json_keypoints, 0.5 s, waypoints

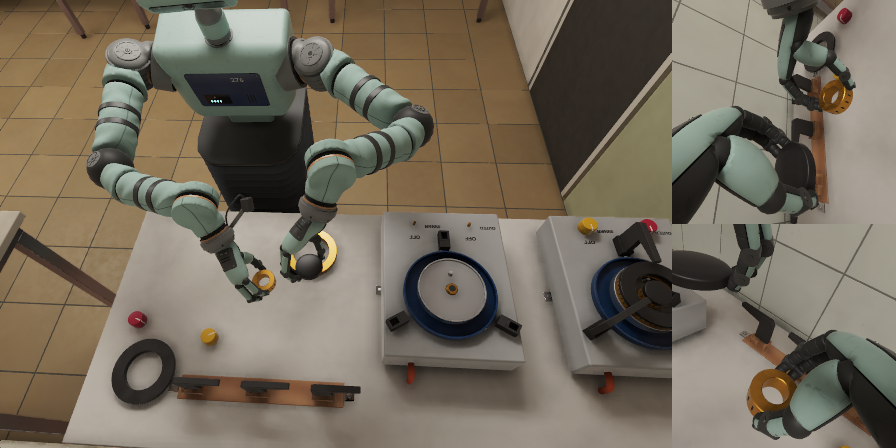R 627 135 946, -7 43 -90, 98 17 1, 40, tips 12 11 104, 18 64 105, 4 64 105. L 623 235 1018, 23 20 -95, -64 76 0, 45, tips 13 -9 105, 18 -66 105, 4 -67 105. Base. Camera 928 322 1673, -52 -5 -85, -3 100 -4
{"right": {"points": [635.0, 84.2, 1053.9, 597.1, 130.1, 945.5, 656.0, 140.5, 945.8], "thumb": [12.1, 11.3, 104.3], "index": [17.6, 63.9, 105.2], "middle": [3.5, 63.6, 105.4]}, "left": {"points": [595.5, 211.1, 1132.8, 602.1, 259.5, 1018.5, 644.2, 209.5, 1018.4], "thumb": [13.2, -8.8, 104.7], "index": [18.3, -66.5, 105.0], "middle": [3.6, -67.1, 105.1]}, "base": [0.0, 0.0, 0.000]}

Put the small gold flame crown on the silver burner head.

{"right": {"points": [638.7, 90.3, 1051.0, 607.5, 136.9, 942.6, 652.2, 144.7, 942.6], "thumb": [13.7, 29.0, 101.3], "index": [17.0, 53.1, 103.4], "middle": [3.9, 57.7, 104.1]}, "left": {"points": [599.5, 217.4, 1129.4, 610.5, 259.5, 1014.7, 643.0, 221.1, 1014.8], "thumb": [14.0, -25.6, 102.7], "index": [17.7, -54.6, 103.1], "middle": [3.9, -60.9, 104.0]}, "base": [47.8, 98.6, 0.180]}
